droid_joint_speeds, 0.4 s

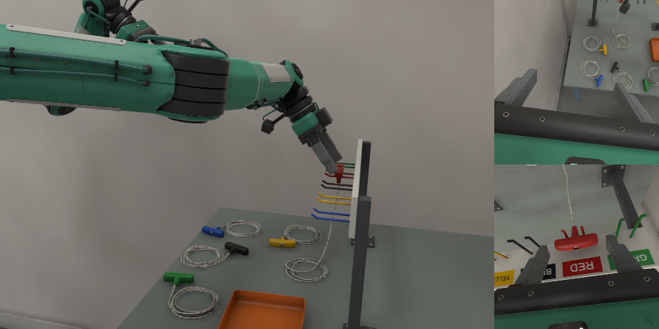R joints 82 5 -90 55 -132 83 -91, 821 -60 237, 47 -33 -82, 57 82 0, 82. L joints 36 55 -6 137 -113 93 13, 509 293 433, 67 -29 -68, -53 -83 -18, 110. Torso joints 736. Camera 353 -877 511, 30 91 -29, 95 -31 0

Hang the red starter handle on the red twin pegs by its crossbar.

[0.09, 0.05, 0.12, 0.42, 0.01, 0.36, 0.17, 0.26, -0.01, 0.00, 0.00, 0.00, -0.01, -0.01, 0.00, 0.00, 0.003]
